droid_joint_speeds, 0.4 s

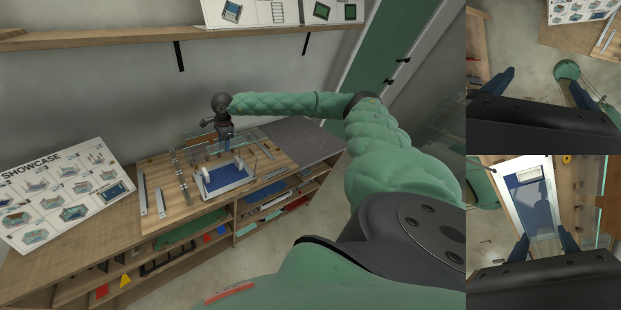R joints 81 58 -85 120 -96 90 -28, 658 -257 1062, 0 0 -100, 100 0 0, 55. L joints 24 112 -2 113 118 -102 21, 496 602 1434, 0 0 -100, 0 -100 0, 110. Torso joints 775. Base. Head -27 43. Camera 133 -35 1539, 64 -33 -69, -45 -89 0

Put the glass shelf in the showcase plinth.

[-0.19, -0.13, -0.16, -0.02, -0.26, -0.20, 0.14, 0.59, 0.00, 0.01, 0.01, 0.00, 0.01, 0.00, 0.01, 0.00, -0.001, 0.000, 0.000, 0.000, 0.00, 0.00]
